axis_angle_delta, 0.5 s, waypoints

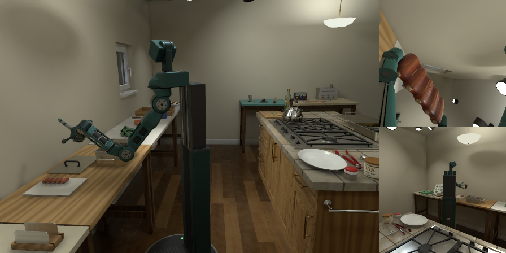R 553 -278 315, 19 -98 9, -19 5 98, 148, tips 0 -78 156, 89 51 141, -86 49 143. Base. Camera 461 1403 685, -36 -90 -24, -93 38 -3

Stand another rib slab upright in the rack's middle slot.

position: 1.9 -6.2 -1.5; rotation: -0.14 0.84 0.52 35.1; thumb: 0.0 1.7 0.4; index: 0.0 0.0 0.0; middle: 2.1 -1.3 1.0
base: 0.0 0.0 0.0
